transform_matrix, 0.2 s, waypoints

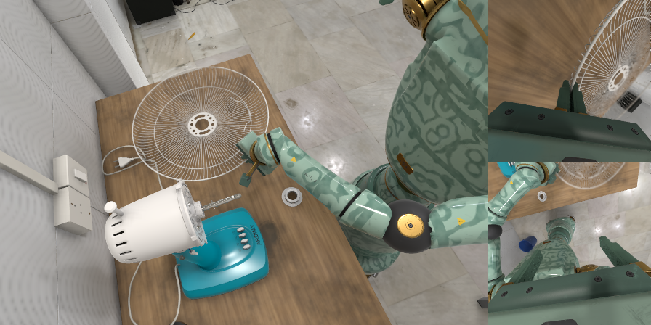R 284 -202 505, 0 0 -100, 0 -100 0, 110. L 527 -188 65, 21 -45 -87, 40 -77 50, 3. Camera 615 191 782, -9 -45 -89, -94 33 -7
right matrix: 1.000 0.000 -0.002 0.284 0.000 -1.000 0.002 -0.202 -0.002 -0.002 -1.000 0.505; gripper: 0.110
left matrix: 0.893 0.398 0.212 0.527 0.451 -0.769 -0.454 -0.188 -0.018 0.501 -0.865 0.065; gripper: 0.003

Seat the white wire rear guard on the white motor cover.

right matrix: 1.000 0.000 -0.001 0.284 0.000 -1.000 0.001 -0.202 -0.001 -0.001 -1.000 0.505
left matrix: 0.893 0.393 0.219 0.527 0.450 -0.760 -0.469 -0.188 -0.018 0.517 -0.856 0.069; gripper: 0.000
